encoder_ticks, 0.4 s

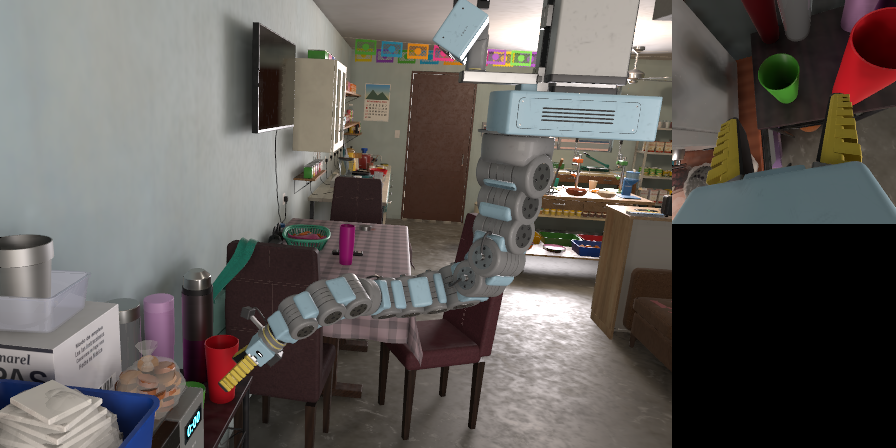R joints -42 4 28 25 26 -25 -132, 736 153 1000, 71 2 -70, 4 -100 0, 92. Torso joints 576. Base. Camera 394 1240 1629, 10 -97 -22, -99 -11 5
1576,2088,2372,2333,2338,1764,543,92,576,0,0,2048

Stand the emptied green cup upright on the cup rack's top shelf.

done
